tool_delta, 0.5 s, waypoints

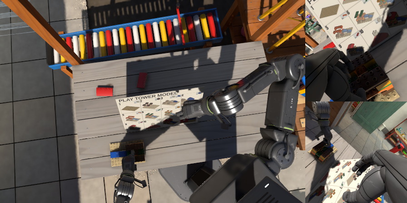R 151 785 84, 0 100 0, -99 0 -13, 42, tips 13 12 104, 20 67 106, 6 66 105, -8 34 55, -18 33 50. L -77 1072 -118, 18 98 7, 15 4 -99, 27, tips 13 -12 90, 13 -67 92, 5 -37 63, -8 -34 55, -18 -33 50. Base. Camera 1933, 1 98 17, 100 -1 0

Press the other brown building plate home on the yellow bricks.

R500500500500500500499t500500500m500500500r500501499l500500500 L500500496503501500499t500500500i500500500m500500500r500500500l500500500 B500500500
